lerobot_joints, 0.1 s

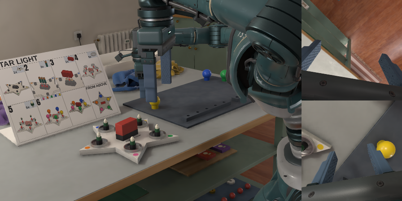R joints 72 55 -70 88 -100 95 17, 503 -333 102, 0 0 -100, 25 -97 0, 58. L joints 10 114 23 127 -50 100 -137, 268 318 329, 0 0 -100, 0 100 0, 110. Torso joints 414. Base. Camera 71 1070 562, 26 -91 -32, -96 -26 -5
{"right_j1.pos": 72.4, "right_j2.pos": 54.9, "right_j3.pos": -69.9, "right_j4.pos": 88.2, "right_j5.pos": -100.1, "right_j6.pos": 95.0, "right_j7.pos": 16.8, "right_grip.pos": 53, "left_j1.pos": 10.3, "left_j2.pos": 114.3, "left_j3.pos": 22.8, "left_j4.pos": 127.0, "left_j5.pos": -50.2, "left_j6.pos": 99.6, "left_j7.pos": -136.8, "left_grip.pos": 100, "t1.pos": 413.7, "forward.pos": 0.0, "left.pos": 0.0, "turn_left.pos": 0.0}

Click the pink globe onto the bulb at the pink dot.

{"right_j1.pos": 72.5, "right_j2.pos": 57.6, "right_j3.pos": -69.4, "right_j4.pos": 81.6, "right_j5.pos": -100.1, "right_j6.pos": 94.2, "right_j7.pos": 7.6, "right_grip.pos": 53, "left_j1.pos": 10.3, "left_j2.pos": 114.3, "left_j3.pos": 22.8, "left_j4.pos": 127.0, "left_j5.pos": -50.2, "left_j6.pos": 99.6, "left_j7.pos": -136.8, "left_grip.pos": 100, "t1.pos": 413.7, "forward.pos": -0.1, "left.pos": 0.0, "turn_left.pos": 0.0}
